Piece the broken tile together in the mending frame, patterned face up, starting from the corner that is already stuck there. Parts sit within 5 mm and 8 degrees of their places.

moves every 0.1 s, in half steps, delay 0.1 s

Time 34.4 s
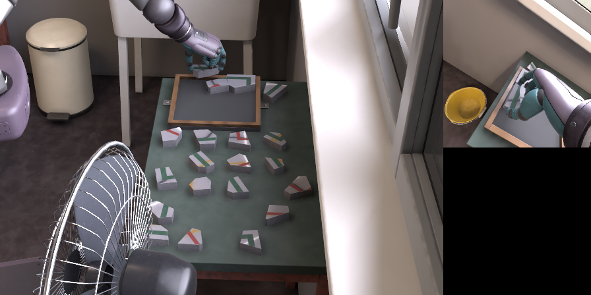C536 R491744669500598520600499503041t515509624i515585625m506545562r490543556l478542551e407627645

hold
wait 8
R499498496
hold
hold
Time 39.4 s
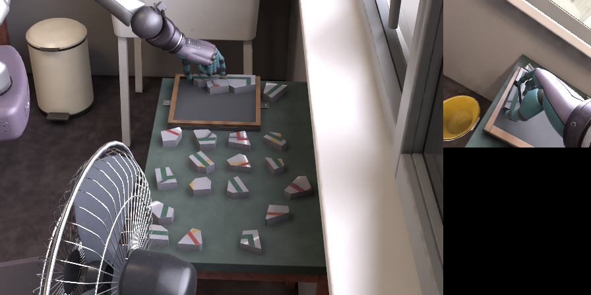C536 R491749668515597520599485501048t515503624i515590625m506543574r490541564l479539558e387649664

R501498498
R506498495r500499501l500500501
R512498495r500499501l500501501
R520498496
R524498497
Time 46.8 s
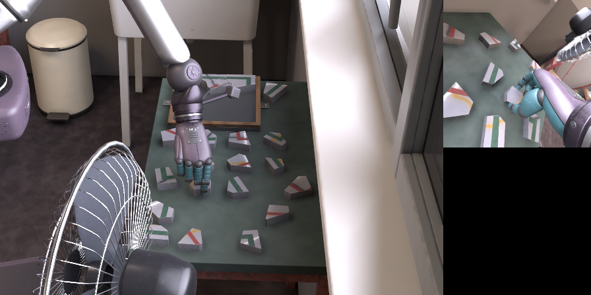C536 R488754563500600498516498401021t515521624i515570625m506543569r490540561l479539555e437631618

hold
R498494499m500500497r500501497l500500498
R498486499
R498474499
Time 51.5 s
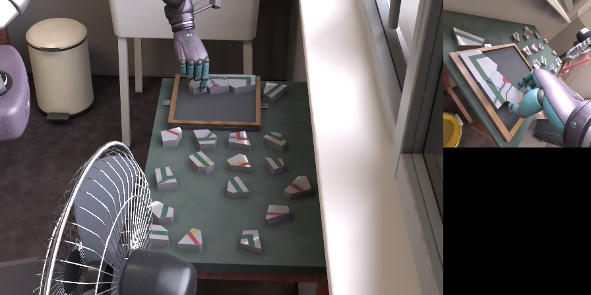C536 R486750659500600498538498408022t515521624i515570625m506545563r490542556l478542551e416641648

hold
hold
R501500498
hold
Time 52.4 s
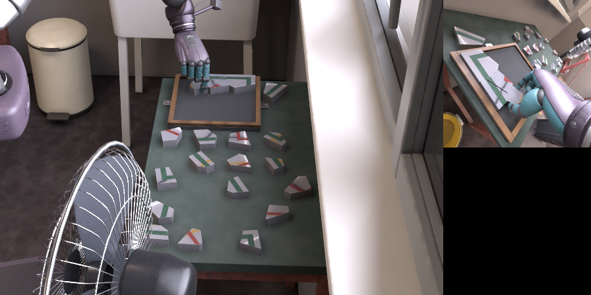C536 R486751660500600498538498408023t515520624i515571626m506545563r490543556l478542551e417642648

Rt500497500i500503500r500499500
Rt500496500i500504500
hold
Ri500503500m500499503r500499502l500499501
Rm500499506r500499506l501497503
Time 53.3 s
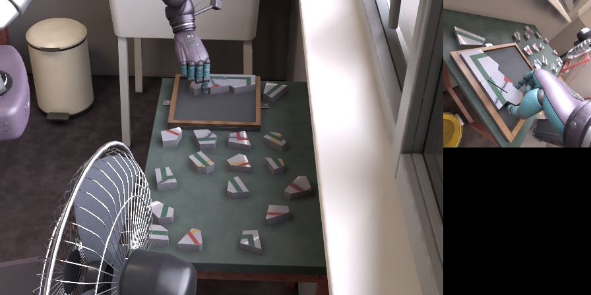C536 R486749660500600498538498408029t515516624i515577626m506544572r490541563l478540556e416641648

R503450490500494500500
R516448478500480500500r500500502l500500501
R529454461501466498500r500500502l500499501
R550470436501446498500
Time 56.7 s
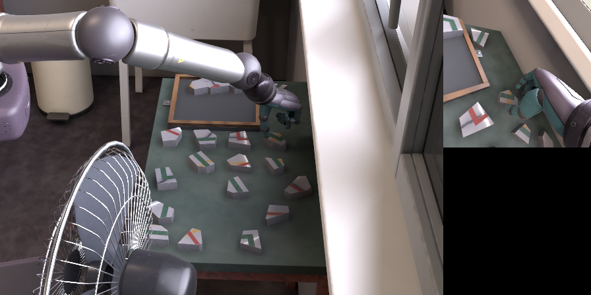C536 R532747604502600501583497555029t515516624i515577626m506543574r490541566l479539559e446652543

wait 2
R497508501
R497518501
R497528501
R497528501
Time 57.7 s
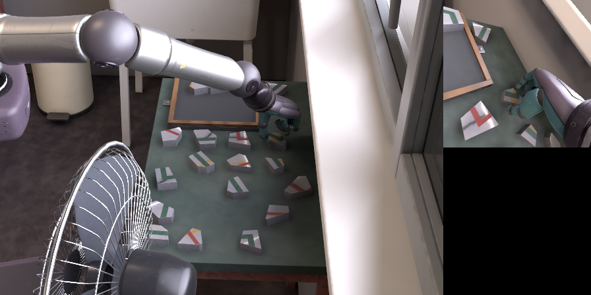C536 R532753604502600501583498555029t515516624i515577626m506543574r490541566l479539559e448655544

hold
hold
Rt500512500i500488500
hold
R498500499t500501500i500498499
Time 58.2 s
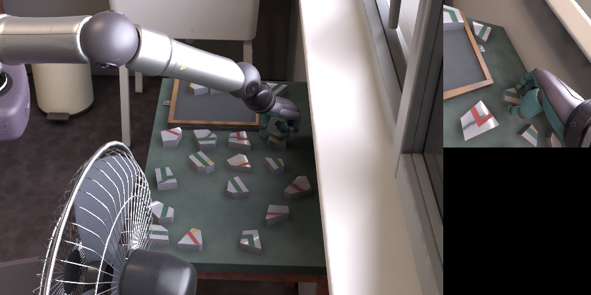C536 R532753604502600501583498555017t515524624i515569626m506543574r490541566l479539559e448655544

Rt501505499i501495498m500500499l500500499
Rt501512497i502488496m500500497r500500497l500500498
Rt501517496i502483496l501500497
R497498501m500500497r500500497
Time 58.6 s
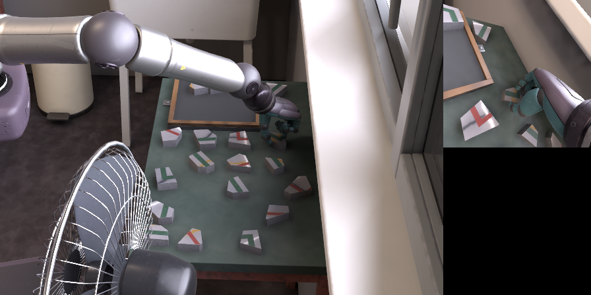C536 R532754604502600501583498555016t515525624i516568625m506543572r490541564l479539558e448655544

Rm500500497r500500497l501500497
Rt502516496m500500497
Rm500500497r499500497l500500498
R498494499m500500497r499500497l500500498
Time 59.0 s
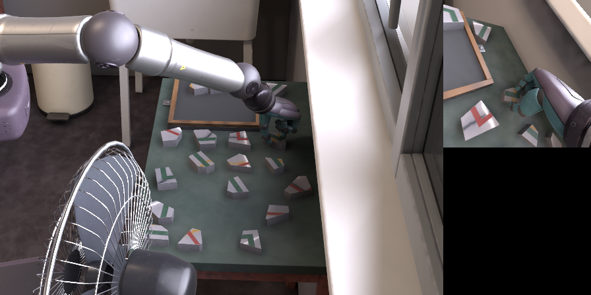C536 R532754605502600501583498555016t515525624i516567625m507543568r490540560l479539554e448655544

R498486499
R498472499m500500497r500501498l500501498
R497458501
R490450505500506500500
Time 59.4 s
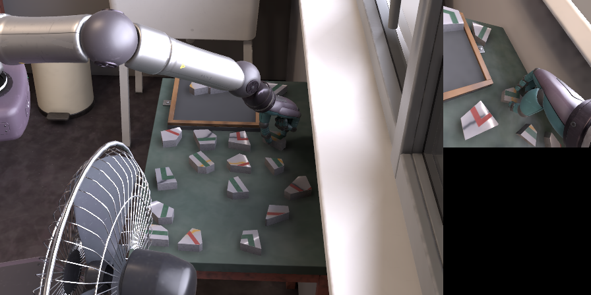C536 R532751604502600501583497555016t515525624i516567625m507543565r490541558l479540552e447653544

R476446516500514500500t501516496m500501499r500501499l500501499
R466454529499526502500
R460468540499538502500
R463482545499548502500m500501499r500501499l500501499e488378696
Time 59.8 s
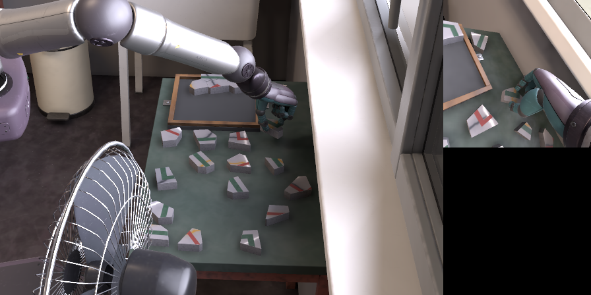C536 R528743608501600501589498545016t515525624i516567625m507544563r490542557l478541551e445637555

R465488545498550499500e477398730
R467488544501550498500
R468490542501550498500
R470490541501550498500
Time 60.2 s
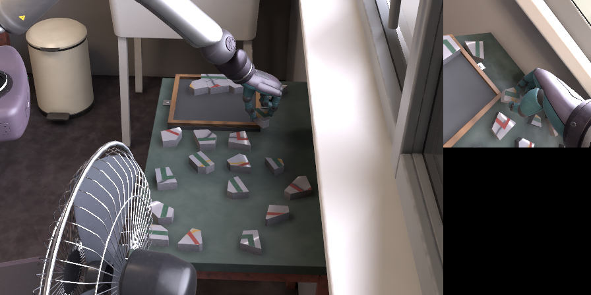C536 R522742615501600501598498522016t515525624i516567625m507545563r490542556l478542550e439623593

R466494548498558499500
R453496561498570499500e435510666
R442498576498584499500
R435498584498594499500
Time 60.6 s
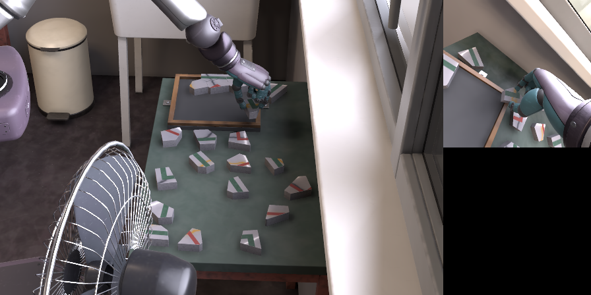C536 R515741626502600500598498480016t515525624i516567625m507545563r490542556l478542550e428623621

R430500587498598499500
R428500588497600501500
R425502590497602501500
R425502591499602504500
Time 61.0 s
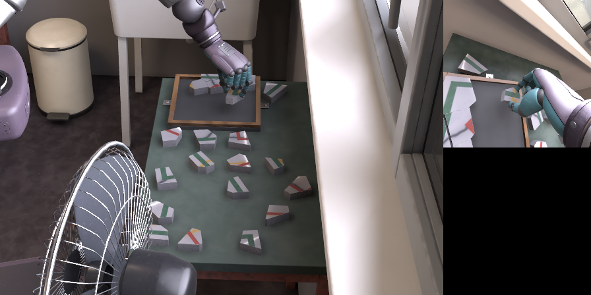C536 R504740640503600499572497430016t515525624i516567625m507545563r490542556l478542550e420628637

R422504593499602504500
R422506593501600504500
R423508589499600502500e520584536
R427510586499596502500
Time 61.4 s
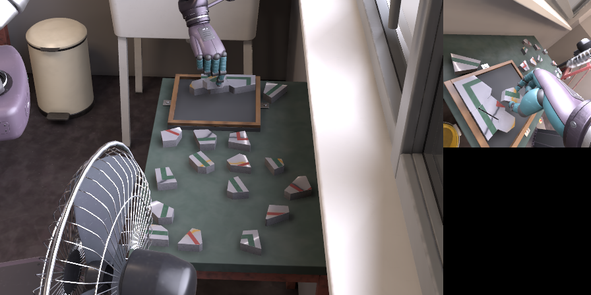C536 R493741654502600498529497404016t515525624i516567625m507545563r490542556l478542550e419640646

R433510577499588504500
R444512564501574504500
R458510545501556504500
R473510527501536503500
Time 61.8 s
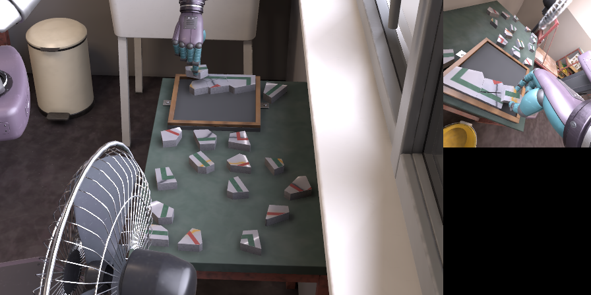C536 R482743668500600497477497403016t515525624i516567625m507545563r490542556l478542550e423652648

R486506512501520503500
hold
hold
hold
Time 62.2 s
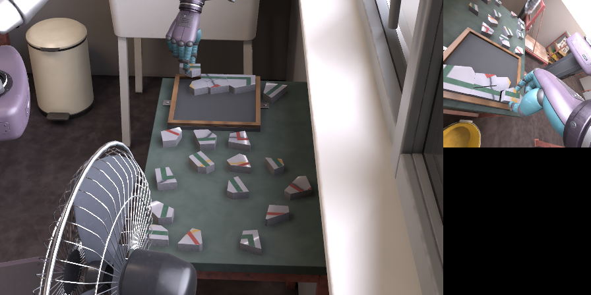C536 R480743670499600497468497405016t515525624i516567625m507545563r490542556l478542550e424655648

hold
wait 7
R497498495
hold
hold
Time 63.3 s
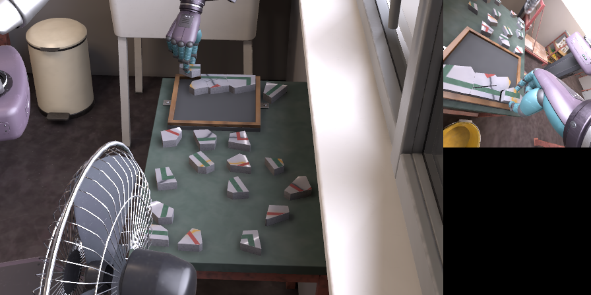C536 R480744669499600497468497405016t515525624i516567625m507545563r490542556l478542550e424655648

hold
R497500497
R495502494500502500500
R495508494500504500500
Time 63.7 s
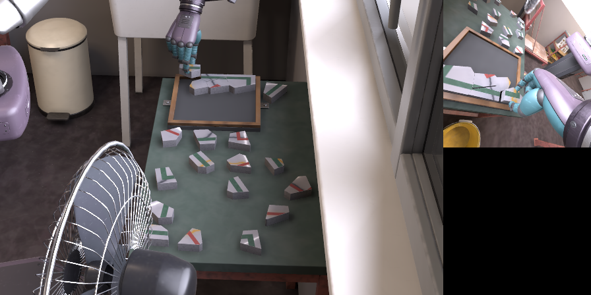C536 R480744669499600497468497405016t515525624i516567625m507545563r490542556l478542550e424654648

R497512495
R501514496
R503512497
R503508497
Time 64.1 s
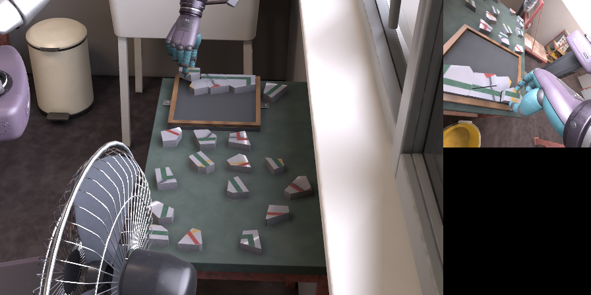C536 R480746669499600497467497406016t515525624i516567625m507545563r490542556l478542550e425656648

R501508496
R499510496
R499512496
R499512497
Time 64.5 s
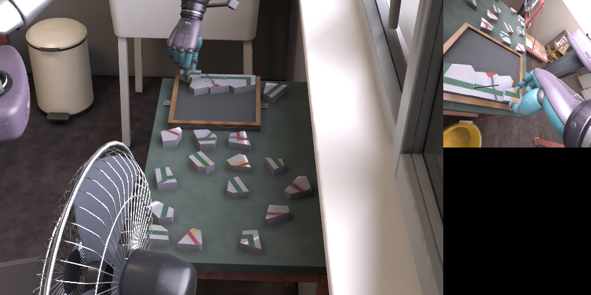C536 R480749669499600497467497406016t515525624i516567625m507545563r490542556l478542550e426658648

R499510497
hold
R499502497
R498500499
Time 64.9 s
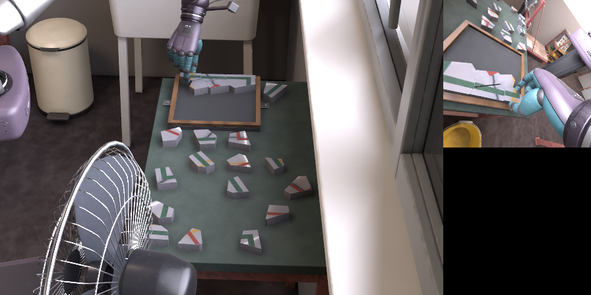C536 R480750669499600497467497406016t515525624i516567625m507545563r490542556l478542550e426659649

hold
R498500499
R499500497
hold
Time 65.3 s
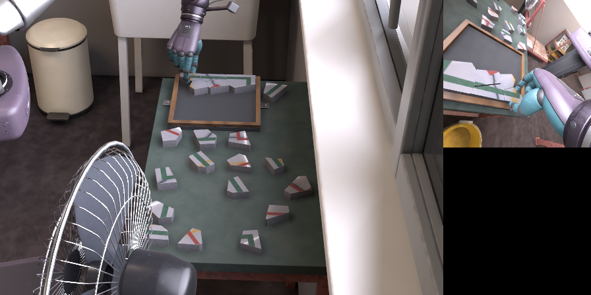C536 R480750669499600497467497406016t515525624i516567625m507545563r490542556l478542550e426659649

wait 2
Rt501508498i501492498
Rt501500500i500499500
Rt500498500i500502500
Rt500496500i500504500
Rt500490500i500511500m500499503r500499502l500499501
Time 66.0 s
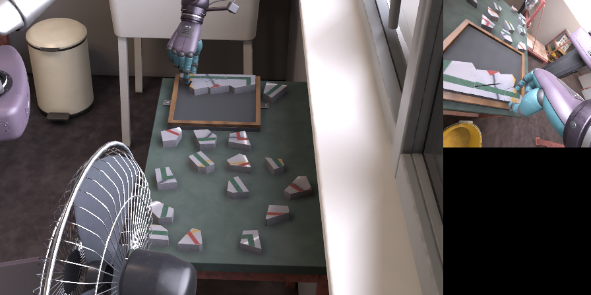C536 R480750669499600497467497406020t515522624i515569625m507545563r490542556l478542550e426659649

Rt500488500i500513500m500499506r500497503l501498505
Rt500492500r500498506l500499504
Rm500500506l501498504
Rm500500506r500500503l501499504
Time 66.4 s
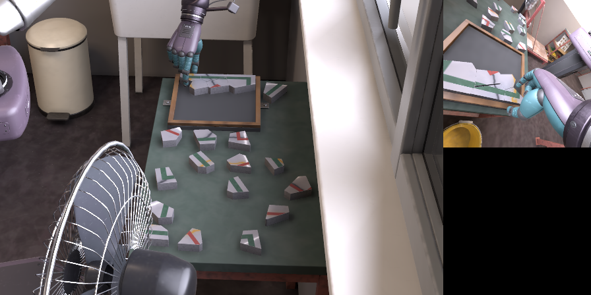C536 R480750669499600497467497406036t515512624i515582625m507544568r490540561l478540555e426659649

Rr500500502l501499504
R499492497r500500502
R499482497m500500501r500500502
R499468496r500500502l500500501
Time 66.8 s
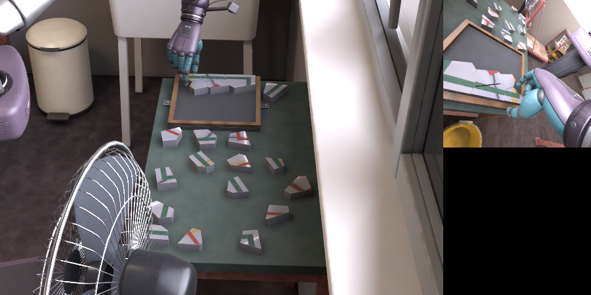C536 R480750669499600497467497406037t515511624i515583625m507544574r490540564l479539559e426659648

R499454491
R498450474
R499454451
R500466420500498500500
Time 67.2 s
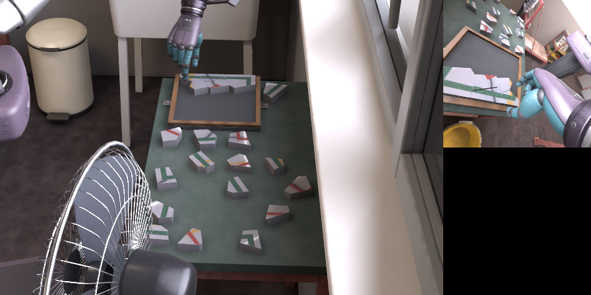C536 R480742666499600497467497406037t515511624i515583625m506544574r490540565l479539560e424651647

R499480391r500500501
R499492365500496500500
R500498349
R500498343503496499500
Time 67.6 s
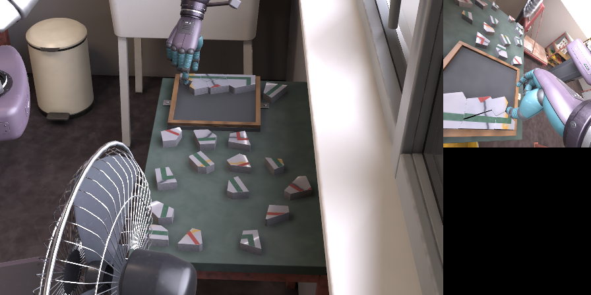C536 R481740649499600497468497405037t515511624i515583625m506544574r490540566l479539560e423638641

R498498340e506440447
R498496340e511448447
R499498338500498500500e515458446
R499498338500496500500e514464448
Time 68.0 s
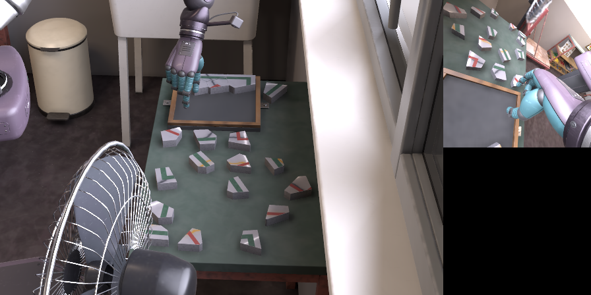C536 R482740622499600499470499405037t515511624i515583625m506544574r490540566l479539560e425629632

R499498338e516472449
R498498340498496499500e519476447
R500498341
R500498341498496499500
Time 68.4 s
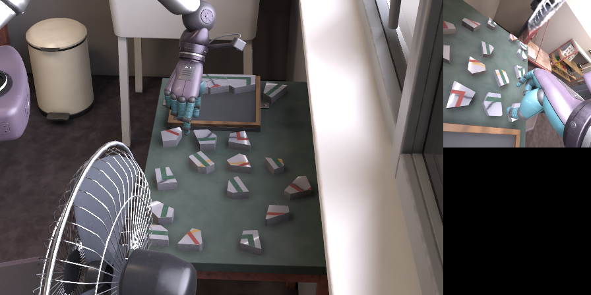C536 R482740592499600498472498404037t515511624i515583625m506544574r490540566l479539560e428624623

R500498341
R498498340500496500500
R498500340
R499502338500496500500
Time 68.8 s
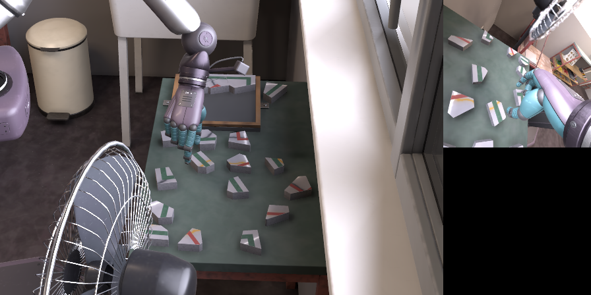C536 R483740569499600498474498404037t515511624i515583625m506544574r490540566l479539560e433623614

R498506340e539508424
R500512343
R500518349498498499500
R499524363498496499500
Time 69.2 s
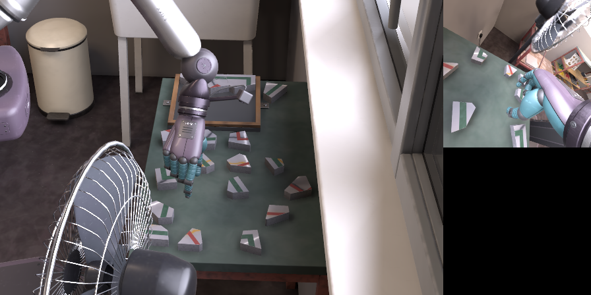C536 R483742542499600499475499403037t515511624i515583625m506544574r490540566l479539560e439625601

R498526386
R497524417
R500520448
R500512475
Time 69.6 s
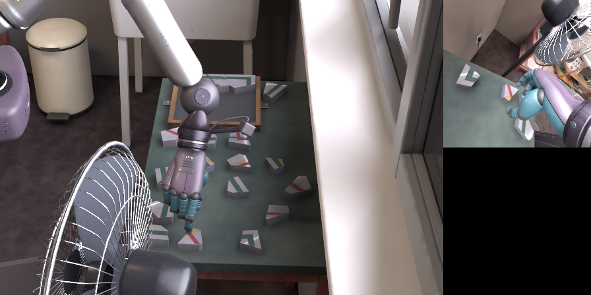C536 R484746524499600498477498403037t515511624i515583625m506544574r490540566l479539560e445629592

R499506489
hold
hold
hold
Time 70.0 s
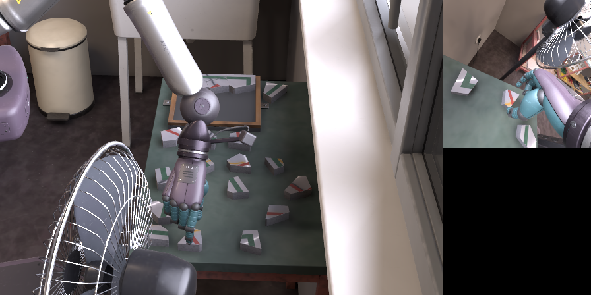C536 R484747521499600498477498403037t515511624i515583625m506544574r490540566l479539560e445630591

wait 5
R499500502
hold
hold
R497508501
R497520501
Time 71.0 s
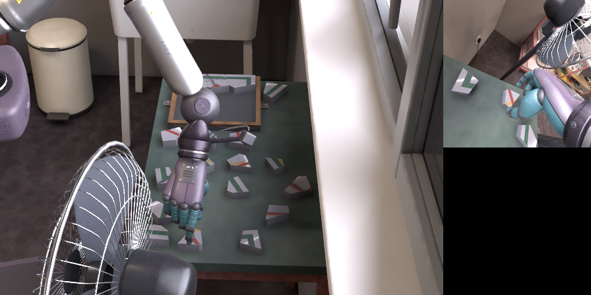C536 R484748522499600498477498403037t515511624i515583625m506544574r490540566l479539560e445631592

R497530503
R497532501
R497526501
R498518499
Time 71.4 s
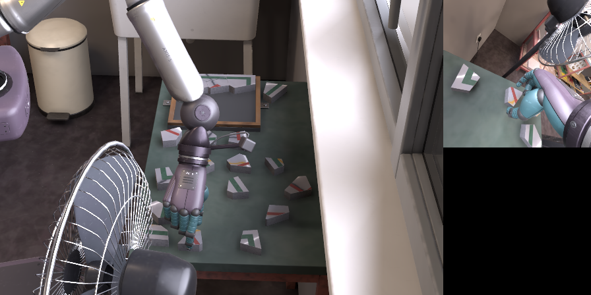C536 R484753522499600498477498403037t515511624i515583625m506544574r490540566l479539560e448634592

hold
hold
hold
Rt500506500i500494500
Rt500502500i500498500
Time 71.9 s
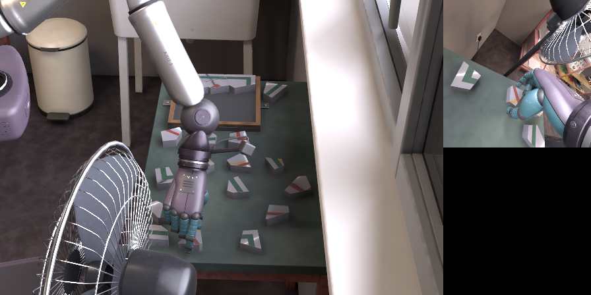C536 R484754522499600498477498403035t515512624i515581625m506544574r490540566l479539560e448635592

Rt500507500i500493500m500500499r500501499l500500499
Rt500504500m500500501r499500500l500501500
Rm500500501
Rt500503500i500495500l500500501
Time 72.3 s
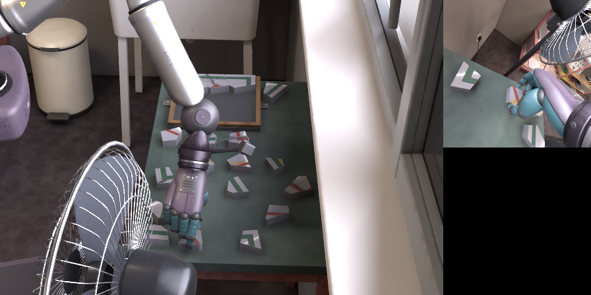C536 R484754522499600498477498403027t515517624i515574625m507544575r490540566l478539560e448635592

Rt500502500i500498500
Rt501509499i501492499m500500497r500501498l500500498
Rt501516497i501486497r501500497l501500497
R498500499t501517497i501484497m500500497
Rt501518496i502482496m500500497r500500497l501501497
Rm500500497r500500497
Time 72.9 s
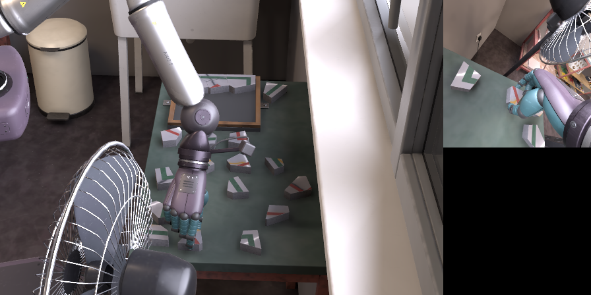C536 R484754522499600498477498403024t515519624i515573625m507544571r490540563l479539557e448635592

Rm500500497r500500497l500500498
Rt501517497m500500497r500500497l500500498
R498498499
R498492499m500500497r500501497l500501498
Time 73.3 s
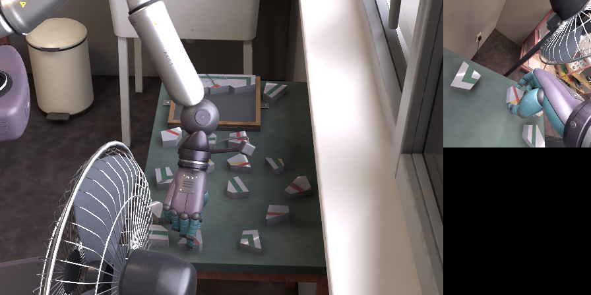C536 R484754522499600498477498403024t515520624i516573625m507544567r490540559l479540554e448635592

R498482499
R497466501m500500497l500501498
R499454504501498498500m500501498r499501499e477462495
R500446515503494499500e470454501
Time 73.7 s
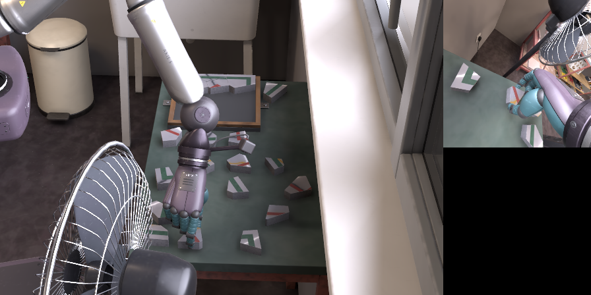C536 R484750522499600498477498403024t515519624i516573625m507544564r490541557l478541552e446632592

R500448532502486501500e466452514
R501458561500474500500m500500499r500501499e462456540
R502472593500462500500
R505484623500450500500
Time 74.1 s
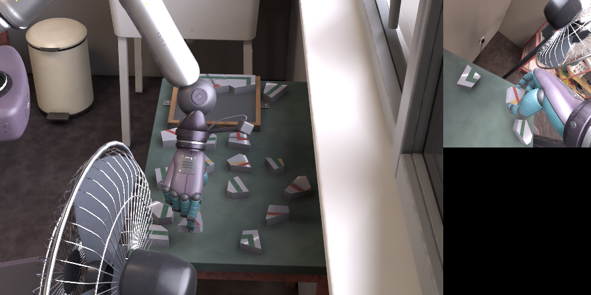C536 R484743528500600499486499401025t515520624i516573625m507545563r490542556l478541551e440624597

R505492644500442500500
R505496655500438500500
R504498659500436500500
R504498659500436500500
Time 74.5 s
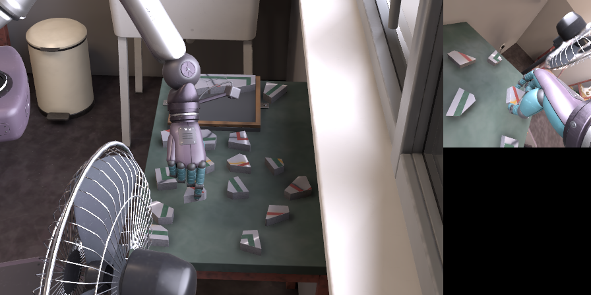C536 R485741552500600498519498402025t515519624i516573625m507545562r490542556l478541551e431620612

R505500661500436500500e438490583
R506498659500436500500e438492577
R506498659500436500500e438496570
R504498659500434500500e440498565
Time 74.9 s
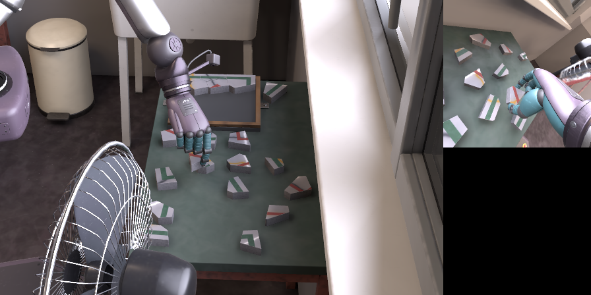C536 R486741583501600498558498418025t515520624i516573625m507545562r490542556l478541551e420619626

R504500659501434498500e441502559
R506500659503434499500e446504552
R507500657503436499500e450506545
R507498657502436501500
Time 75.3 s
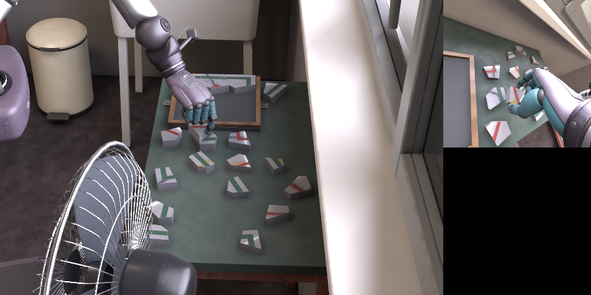C536 R487742607502600498581498442025t515520624i516573625m507545562r490542556l478541551e410619635

R507500657500436500500
R506502653500436500500
R504506646501440498500
R503508623503448499500
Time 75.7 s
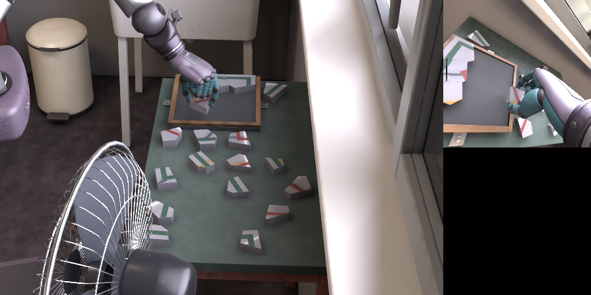C536 R488742633502600499597498476025t515520624i516573625m507545562r490542556l478541551e405621640

R503508597502460501500
R503506564502474501500
R501504536500484500500
hold
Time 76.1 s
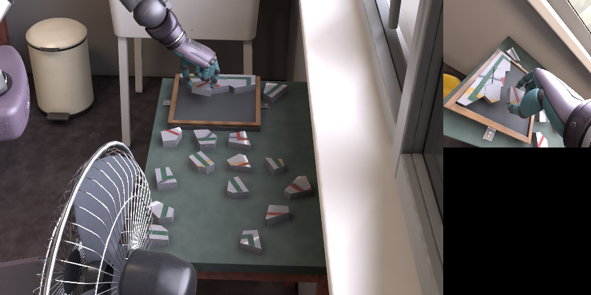C536 R488744649502600500600498498025t515520624i516573625m507545562r490542556l478541551e405623642

hold
hold
hold
hold
hold
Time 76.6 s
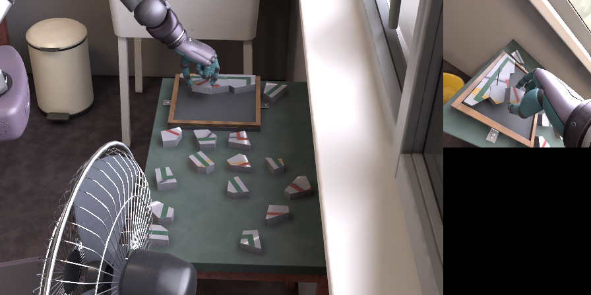C536 R488744651502600500600498500025t515520624i516573625m507545562r490542556l478541551e404623643

hold
hold
Rt502517496r500501499
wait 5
R499498496
hold
hold
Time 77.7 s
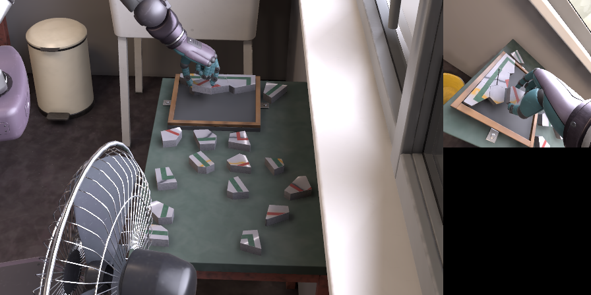C536 R488744650502600500600498500024t515520624i516573625m507545562r490543556l478541551e404623643

hold
hold
R501502498
R501506498498500499500
R503510499
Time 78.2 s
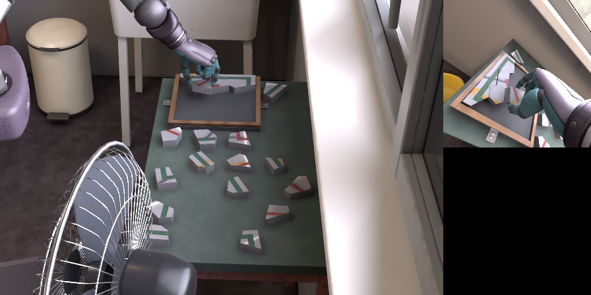C536 R488744650502600499600498500024t515520624i516573625m507545562r490543556l478541551e405624643

R501512498
R500514500
R498516499
R499516502
